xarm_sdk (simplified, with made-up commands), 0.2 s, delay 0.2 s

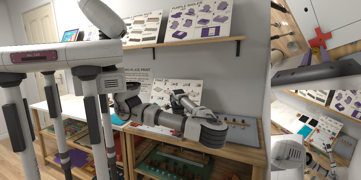R 520 143 842, 0 0 -100, 72 69 0, 29. Base. Camera 238 -739 1326, 5 97 -23, 99 -7 -7
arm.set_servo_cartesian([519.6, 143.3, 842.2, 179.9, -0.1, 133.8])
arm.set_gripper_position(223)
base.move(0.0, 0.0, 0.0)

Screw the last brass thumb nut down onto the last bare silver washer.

arm.set_servo_cartesian([519.5, 143.2, 842.2, 179.9, -0.1, 112.2])
arm.set_gripper_position(339)
base.move(-0.1, 0.1, 0.0)
